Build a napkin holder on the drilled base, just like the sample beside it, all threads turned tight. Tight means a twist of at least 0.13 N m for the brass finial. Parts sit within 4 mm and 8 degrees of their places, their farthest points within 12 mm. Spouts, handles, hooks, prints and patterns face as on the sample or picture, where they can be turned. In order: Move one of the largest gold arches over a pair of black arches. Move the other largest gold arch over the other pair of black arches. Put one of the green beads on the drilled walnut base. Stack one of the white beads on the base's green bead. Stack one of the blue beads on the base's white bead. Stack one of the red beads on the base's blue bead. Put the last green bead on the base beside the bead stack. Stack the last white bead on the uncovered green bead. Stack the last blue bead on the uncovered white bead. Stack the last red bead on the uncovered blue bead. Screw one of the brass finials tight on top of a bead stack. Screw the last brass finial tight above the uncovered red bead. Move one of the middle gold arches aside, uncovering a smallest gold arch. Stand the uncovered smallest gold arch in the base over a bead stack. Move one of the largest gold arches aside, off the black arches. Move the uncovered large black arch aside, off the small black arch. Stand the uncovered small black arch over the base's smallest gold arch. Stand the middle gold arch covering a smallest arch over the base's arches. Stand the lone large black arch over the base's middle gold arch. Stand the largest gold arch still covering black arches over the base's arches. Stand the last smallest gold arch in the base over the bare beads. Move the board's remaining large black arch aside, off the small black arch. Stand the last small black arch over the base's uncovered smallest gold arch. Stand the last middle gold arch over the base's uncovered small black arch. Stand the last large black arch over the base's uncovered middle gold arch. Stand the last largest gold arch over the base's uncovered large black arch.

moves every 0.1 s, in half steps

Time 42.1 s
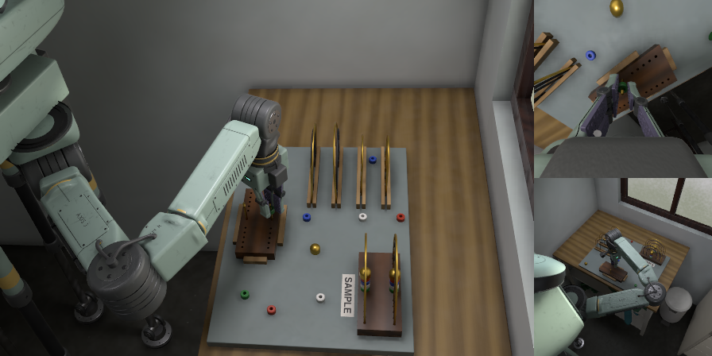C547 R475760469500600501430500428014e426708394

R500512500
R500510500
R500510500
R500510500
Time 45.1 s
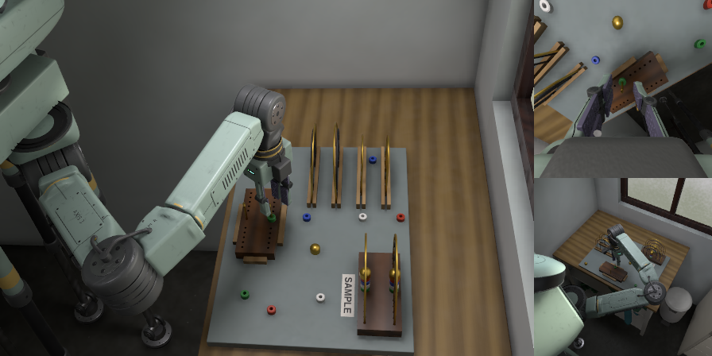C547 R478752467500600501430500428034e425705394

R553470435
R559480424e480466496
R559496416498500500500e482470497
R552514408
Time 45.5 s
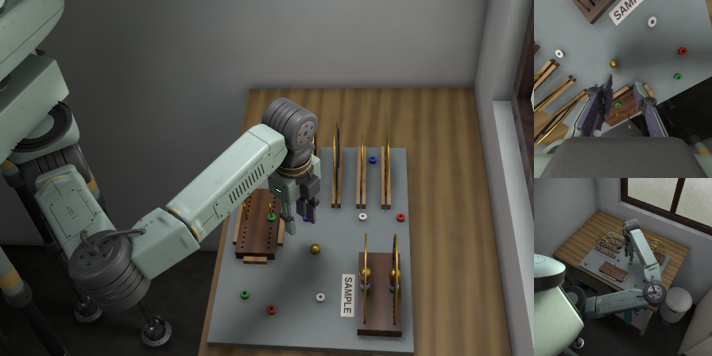C547 R491748448499600500430500428034e421700393

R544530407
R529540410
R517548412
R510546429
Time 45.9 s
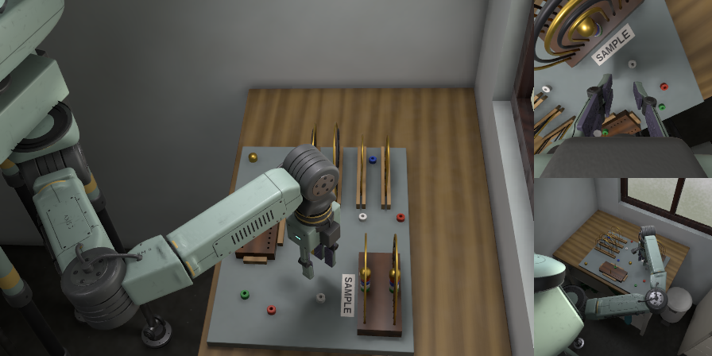C547 R497757429499600500430500429034e417706390

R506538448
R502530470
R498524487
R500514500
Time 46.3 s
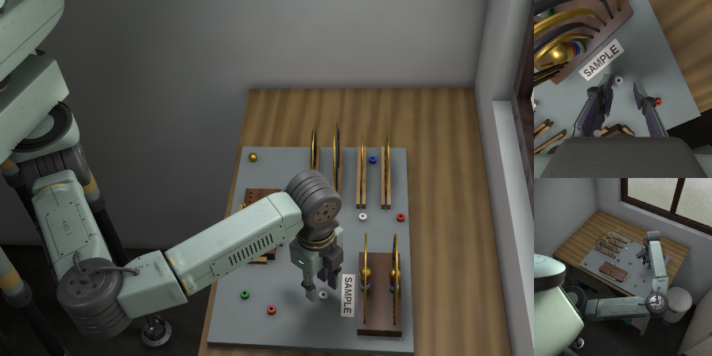C547 R497763423500600500430500428034e415709388

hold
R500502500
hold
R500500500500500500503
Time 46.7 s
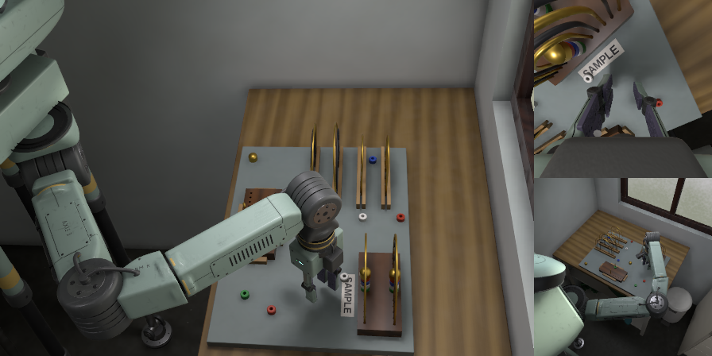C547 R498764423500600500430500428034e415710388

R500494502500506500503
R502484502500514500500
R505472505500528500500
R510462510500544500500
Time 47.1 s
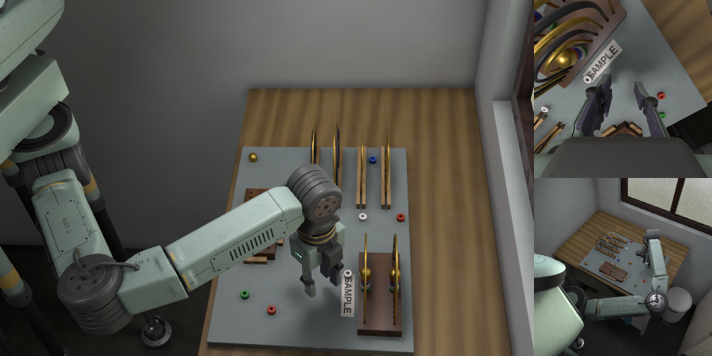C547 R498760424500600500420500440037e415708389

R519462518500554500500
R527468528500558500500
R532488535500558500500
R532510533500558500500
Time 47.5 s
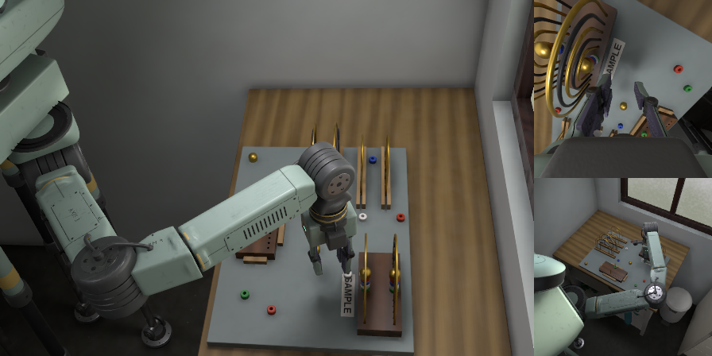C547 R503754429500600500403500474037e421703393

R528528526500556500500
R519538518500552500500
R510538510500536498500
R504528503500516498500
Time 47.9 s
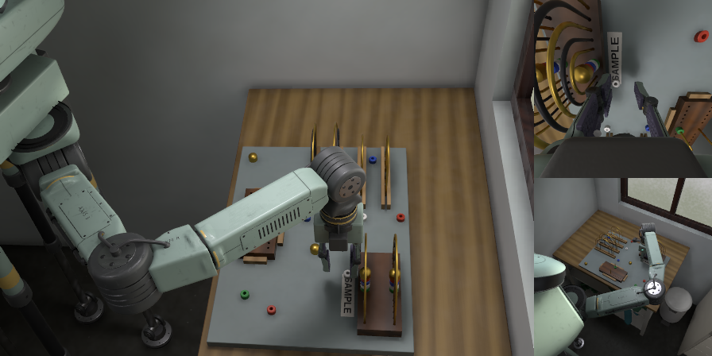C547 R508762433500600500401500510037e426705395

R500518500
R498508500500500500500
hold
hold
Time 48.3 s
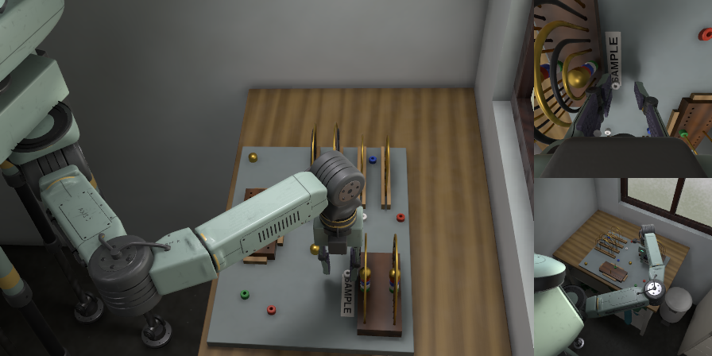C547 R508764434500600500401500512037e426706395

R488496498500494500494
R474490497500484498500
R460486494499472496500
R448482494499460496500
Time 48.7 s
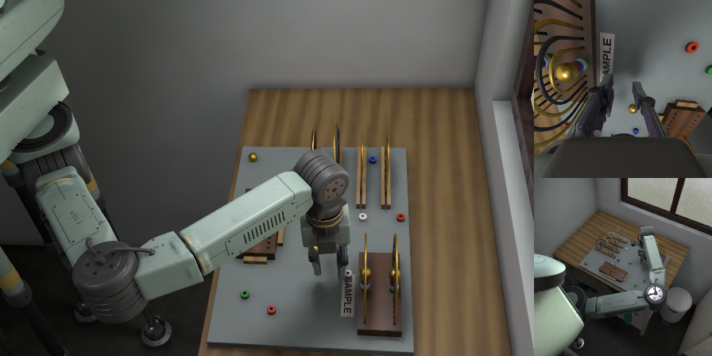C547 R503762433502600500400502500031e421705392

R442476493499450496500
R440470493499444494500
R445460498499444494500
R458450504499446496500
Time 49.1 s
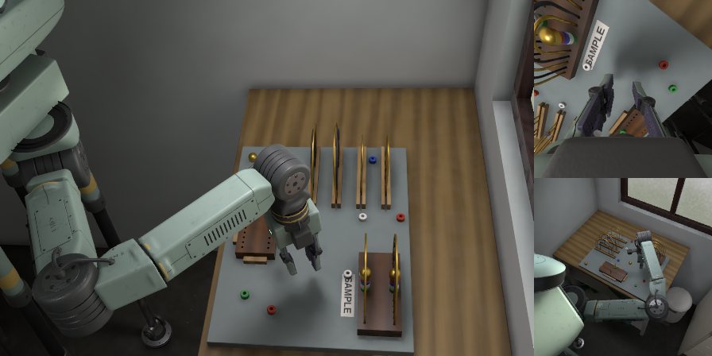C547 R489754432508600500410507457031e408704387

R482442511497446495500
R503440515495446495500
R528446515495446495500
R544462513495450495500
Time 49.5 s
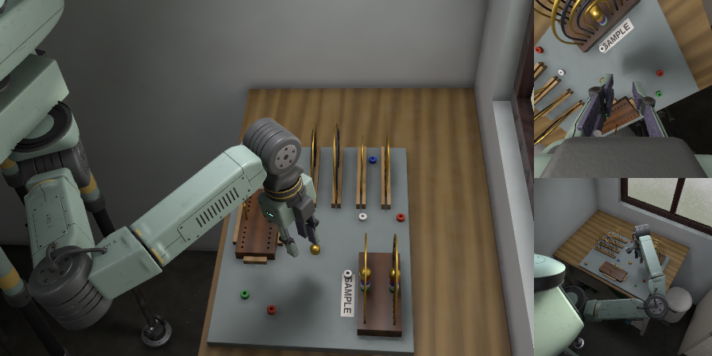C547 R492742435512599501435508425031e408700387

R554486506495450495500
R555510500495452493500
R551534500493450493500
R539550499491450492500
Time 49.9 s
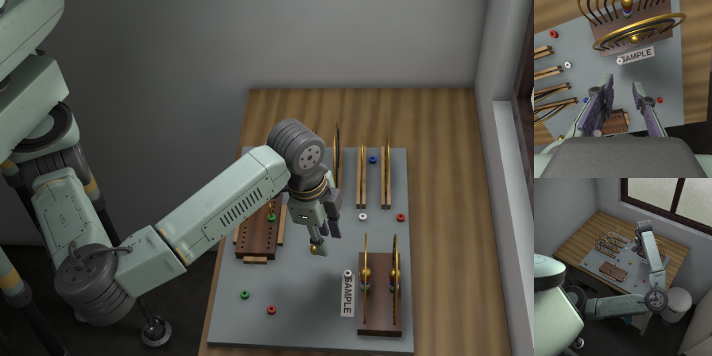C547 R503746435515599501467506406031e416703390

R531560500491448492500
R524564501491448492500
R518562501491452492500
R512552500493464493500
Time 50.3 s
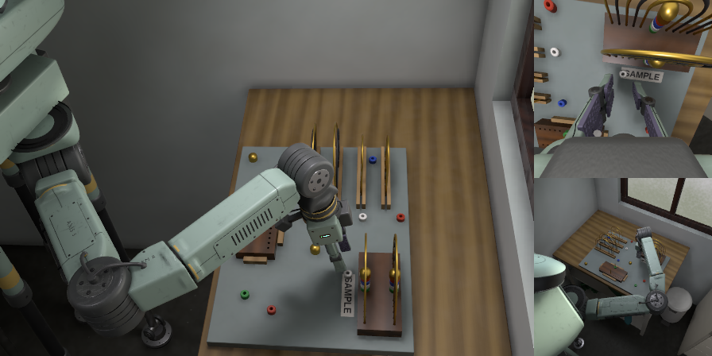C547 R508759435520598502503501400031e418711390

R508538500497480495500
R506524501
R502510500
R500502500500500500500
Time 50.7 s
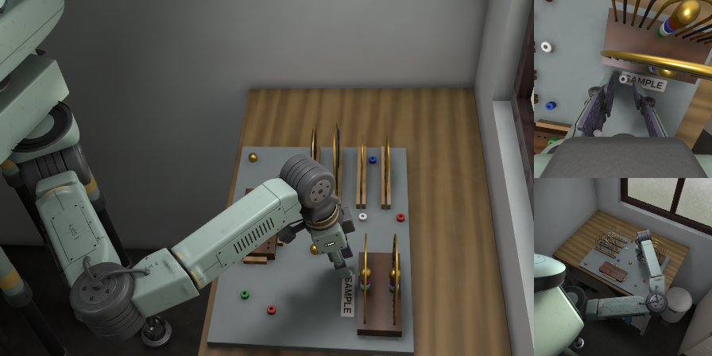C547 R509763435521598502509500400031e418714389

hold
hold
R504514501
R506526501500500502500
R508534502
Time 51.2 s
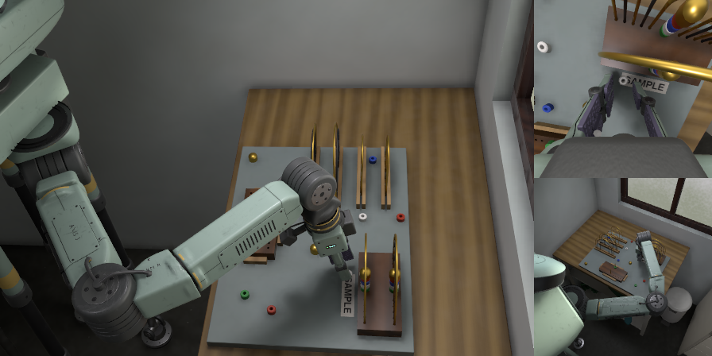C547 R509766436520598502509500400031e419715390

R508530502
R504518511500500502500e513512507
R500506522499500506500e519506510
R498500530499500508500
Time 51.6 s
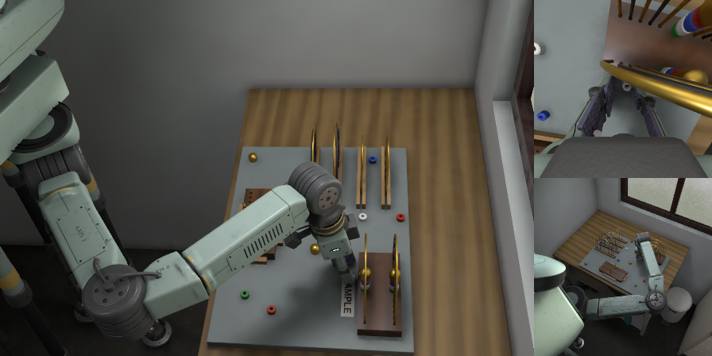C547 R510771438518598502509500400031e421718391

R498500532498500510500
R498504532500500512500
R500502531499500514500
R500502531499500516500
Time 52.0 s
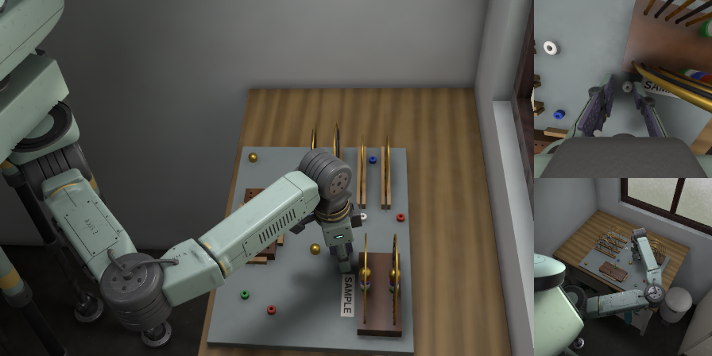C547 R510771445509600501509500400031e428716395

R502502533499500514500
R500502531498500510500
R497500526498500508500
R499500516
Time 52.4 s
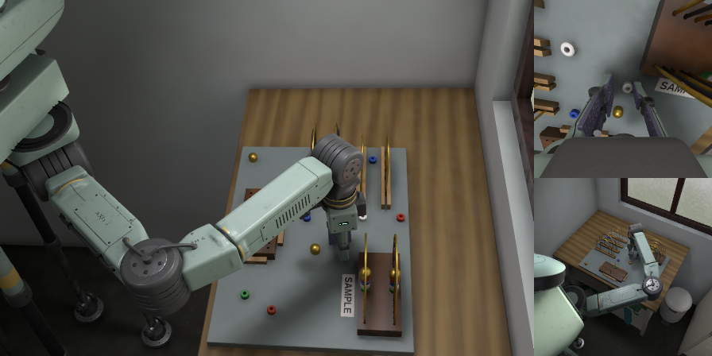C547 R510771452500600500509500400031e435715400

hold
hold
R500500500500500500479
hold
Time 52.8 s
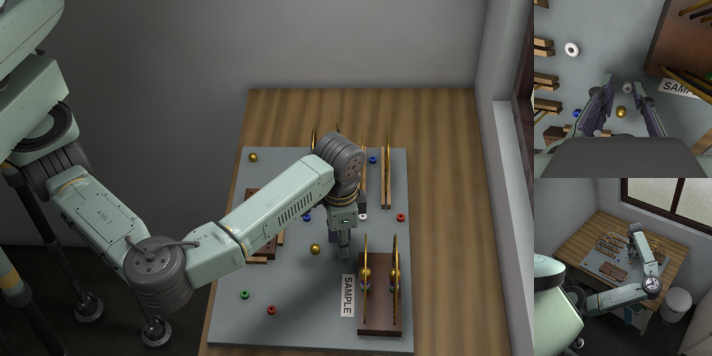C547 R510771452500600500509500400030e436715401

hold
hold
hold
R500500500500500500493
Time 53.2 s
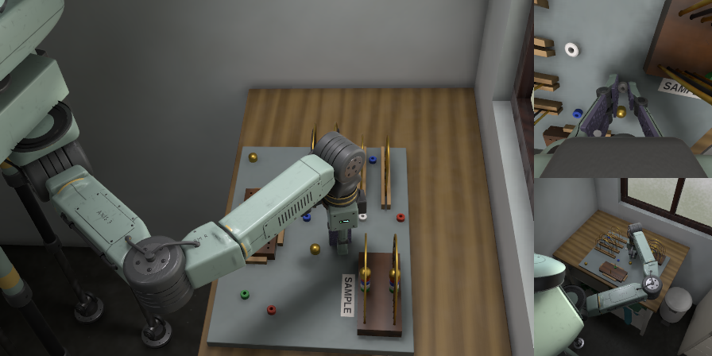C547 R510771452500600500509500400014e436715401

hold
hold
R500498500
R498484502
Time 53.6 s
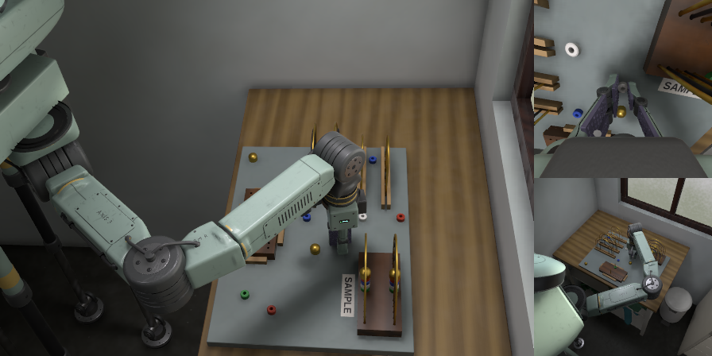C547 R510771452500600500509500400013e436715401

R491466504500502500504
R471448513500506500500
R452436526500512500500
R433432532500516500500
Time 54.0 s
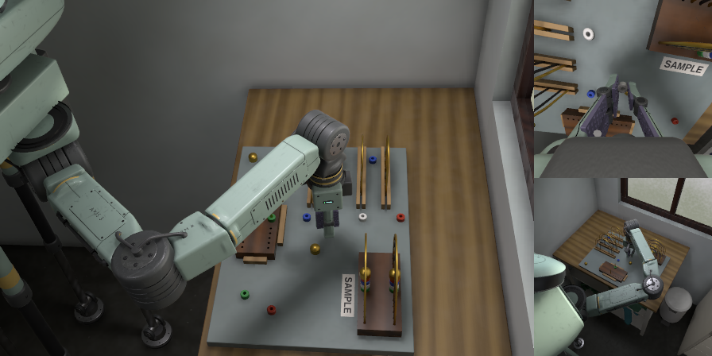C547 R504761455501600500504500400013e433709399

R422438534502518502500
R411448538502518502500
R411464540500516502500
R416480543500512502500
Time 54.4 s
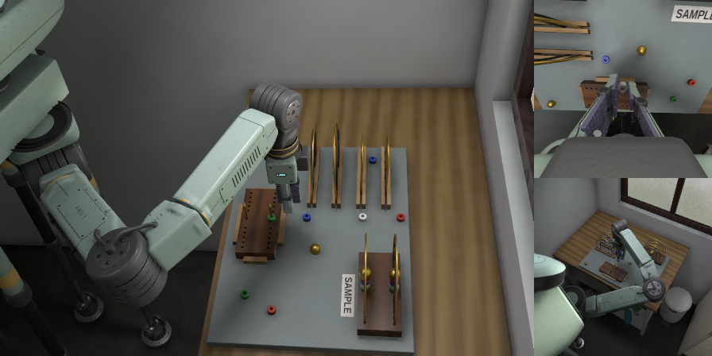C547 R483749464501600499490499400013e427702396

R434496536502508502500
R463510523
R486518510
hold
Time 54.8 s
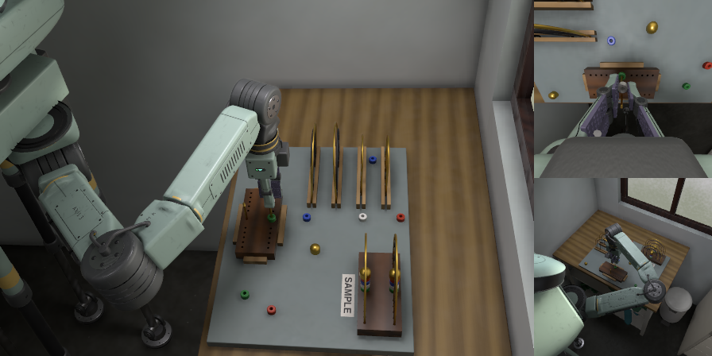C547 R476751469500600500488500401013e425702395

hold
R502500500
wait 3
R498500500
R496502501
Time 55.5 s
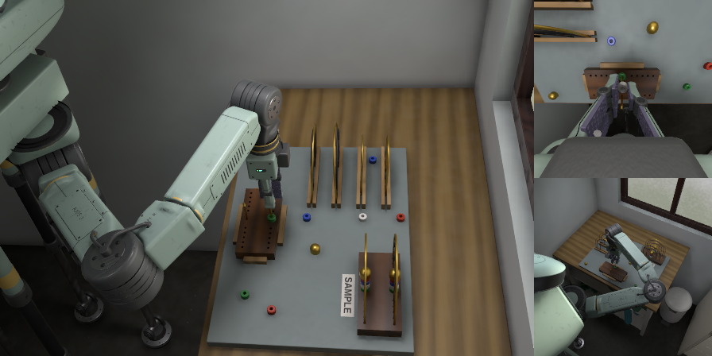C547 R476751469500600500488500401013e425702395

R496504501
R495504503
R497506504
R500508502
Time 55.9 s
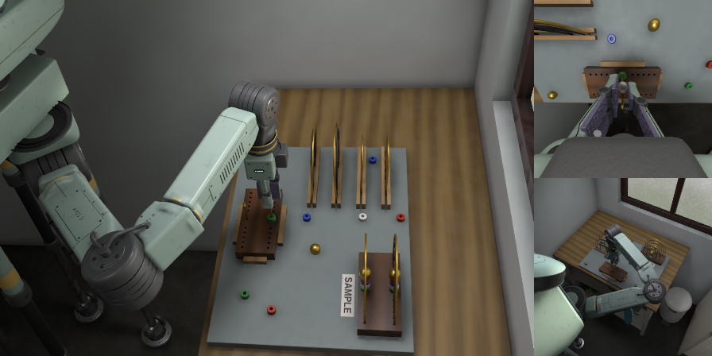C547 R476752469500600500488500401013e425703395

R500508500
R500508500
R500508500
R500508500
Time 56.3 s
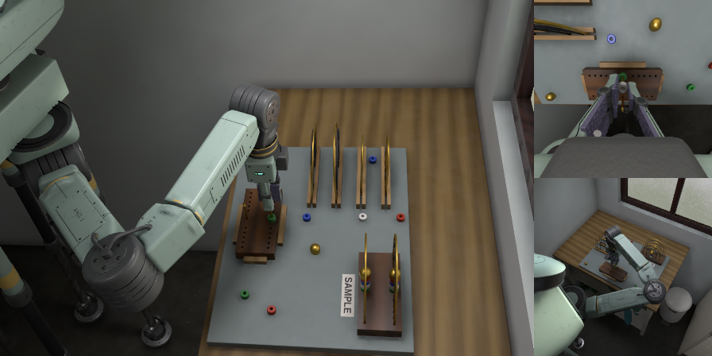C547 R476754469500600500488500401013e425704395

R500508500
R500510500
hold
R500502500
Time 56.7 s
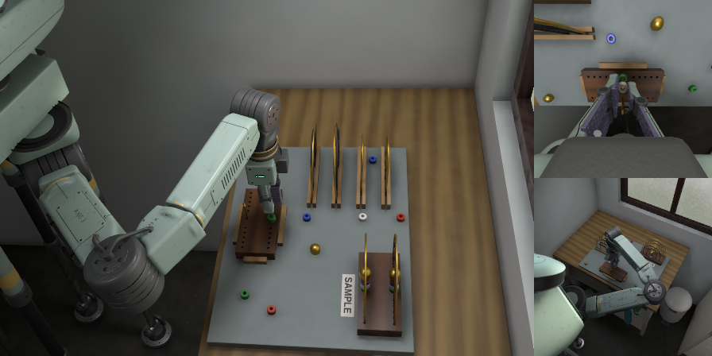C547 R476756469500600500488500401013e425704395

hold
hold
R500510500
R500520500
R500526500
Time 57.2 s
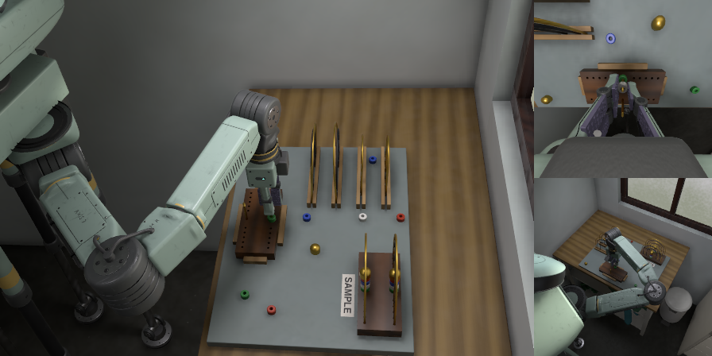C547 R476758469500600500488500401013e425705395

R500526500
R500522500
R500516500500500500514
hold
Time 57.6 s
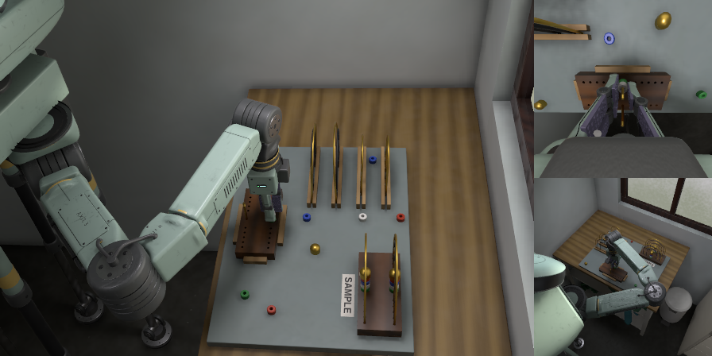C547 R476763469500600500488500401014e426708394

hold
R500500500
R500498500
R500486500
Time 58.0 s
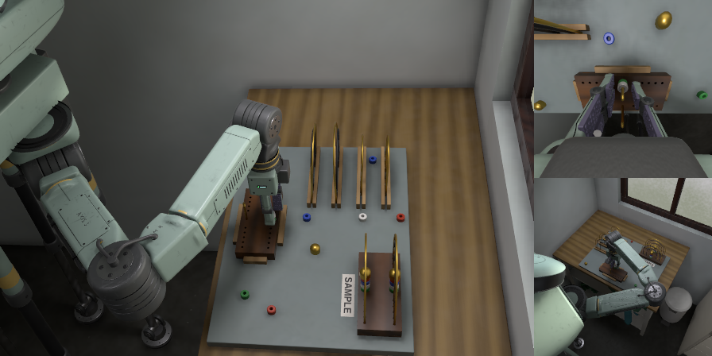C547 R476763469500600500488500401028e426708394

R500470500
R506454501
R518446501500500500497
R536454505500500500497
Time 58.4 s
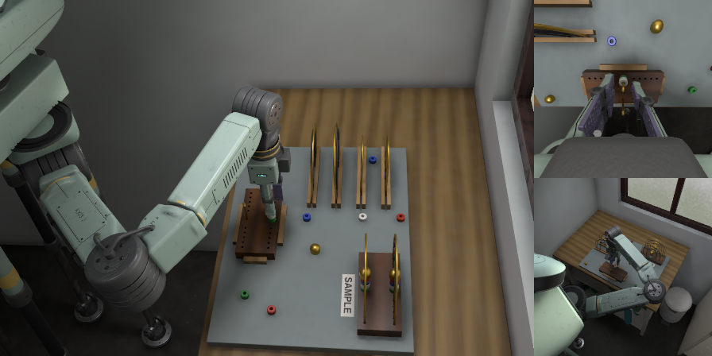C547 R477754469500600500488500401027e426703395

R553474508
R563508512
R561536512
R547552511
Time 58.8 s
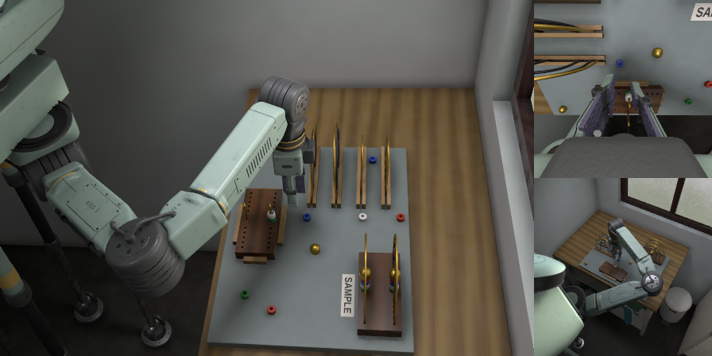C547 R490754472499600500488500401025e434703401

R529558508
R513546505
R504526503
R500510500
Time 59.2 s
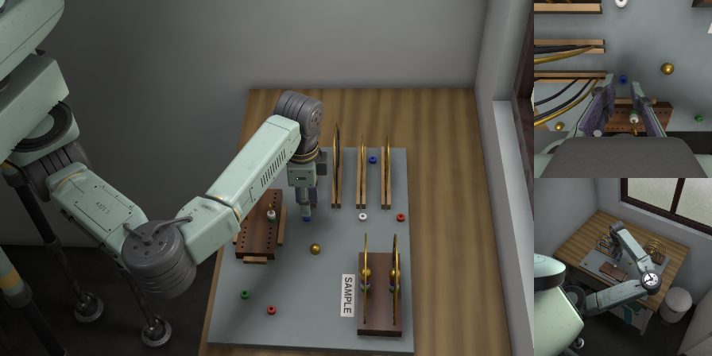C547 R494763473500600500488500401025e437708403

hold
hold
hold
R498516500
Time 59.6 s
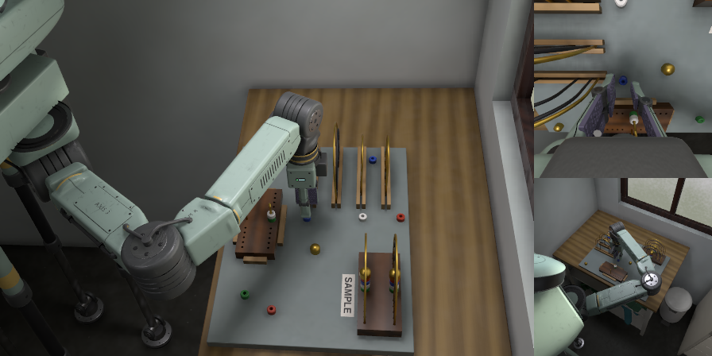C547 R494764473500600500488500401025e437708403

R498530500
R500536500
R500532500
R500520500
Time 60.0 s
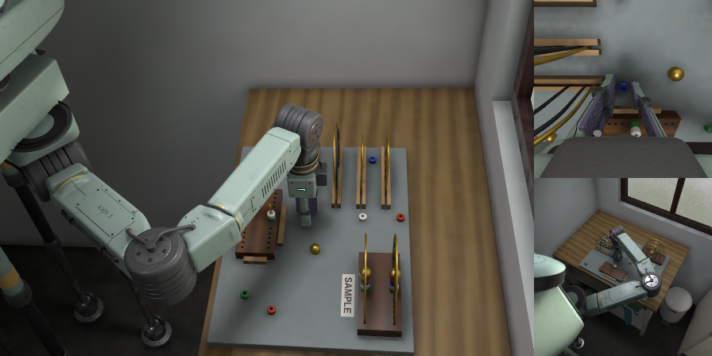C547 R494771473500600500488500401025e437711402

hold
hold
R500498500500500500485
hold
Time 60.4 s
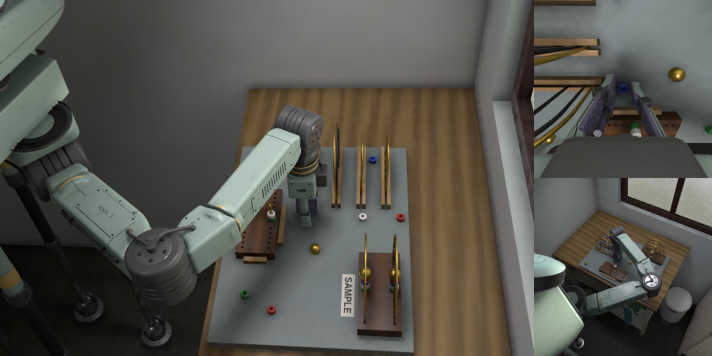C547 R494771473500600500488500401021e437712402

hold
hold
hold
hold
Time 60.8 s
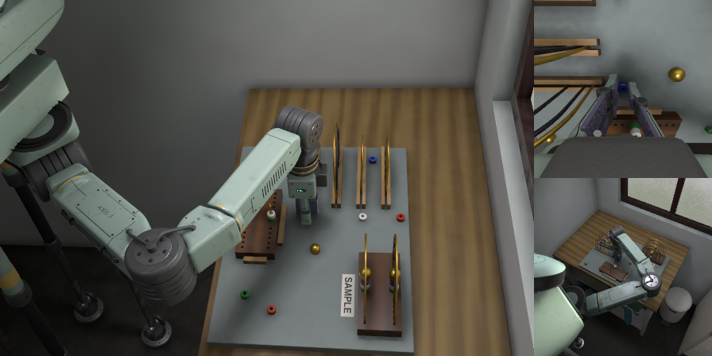C547 R494771473500600500488500401014e437712402

R500500500500500500494
hold
R500498500
R500482500
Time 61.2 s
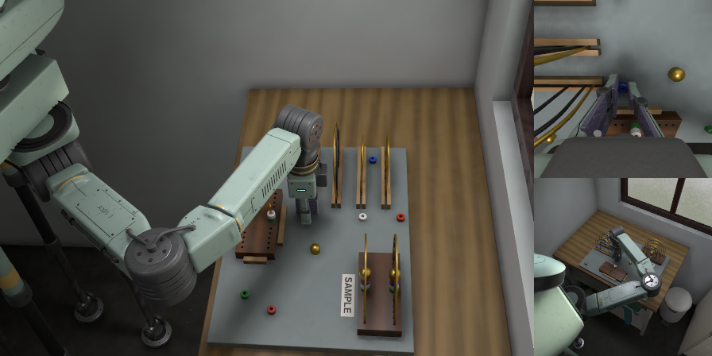C547 R494771473500600500488500401014e437712402

R500462500
R498436500
R492414498
R476404495
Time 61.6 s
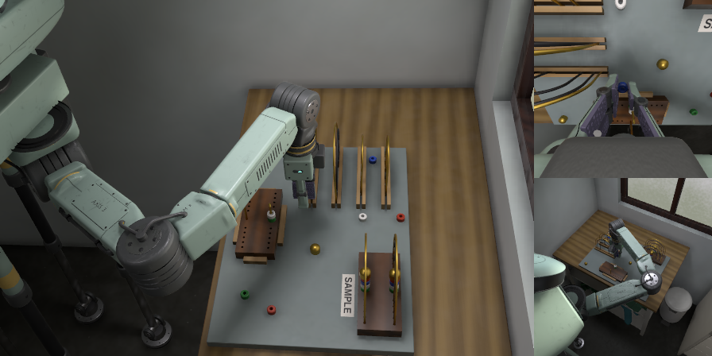C547 R492755472500600500488500401014e436705402

R458412494e476462489
R443438491e469478482
R437470490
R447508492
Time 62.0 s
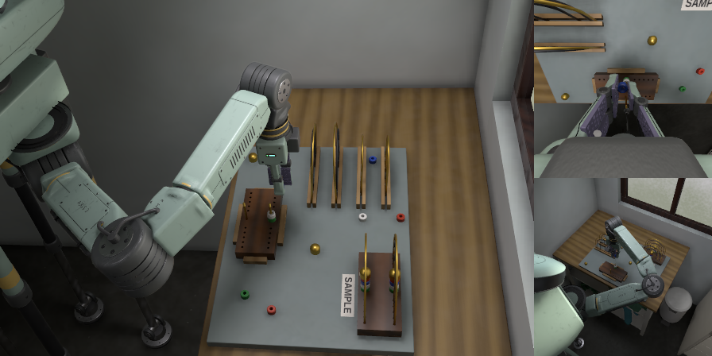C547 R480744471501600500488500401014e429699399

R460534494
R478538498
R494528499
R500514500
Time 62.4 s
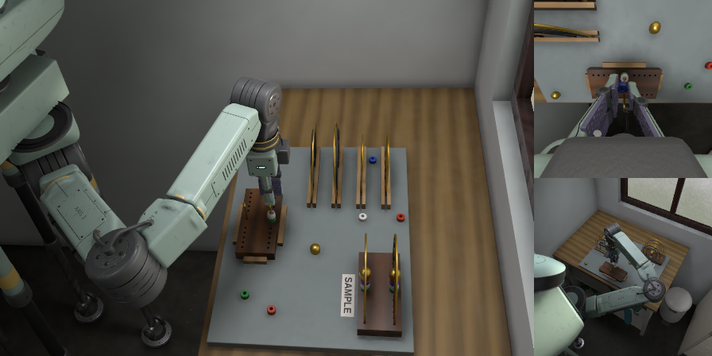C547 R477750470500600500488500401014e426702396

hold
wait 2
R498500500
R496502497
R495504495
